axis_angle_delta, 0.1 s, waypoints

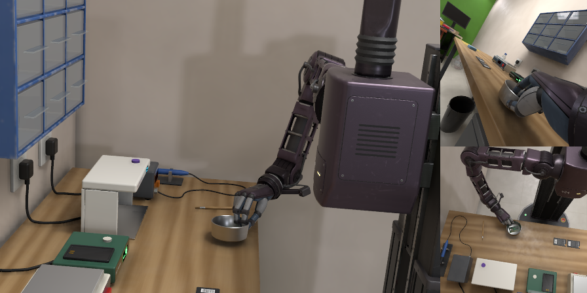R 233 -278 27, 24 52 -82, 61 57 55, 0, tips 13 36 102, 17 48 104, 1 43 103, -8 34 50, -18 34 45. Camera 271 1085 594, 2 -96 -27, -100 -4 7

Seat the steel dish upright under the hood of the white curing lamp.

position: 4.0 -1.1 1.9; rotation: -0.06 0.11 -0.99 6.0; gripper: 0.0; thumb: 0.1 1.8 -0.9; index: -0.1 -1.4 -0.6; middle: 0.3 -0.7 -0.4; ring: 0.0 0.1 -0.2; little: 0.0 0.1 -0.2
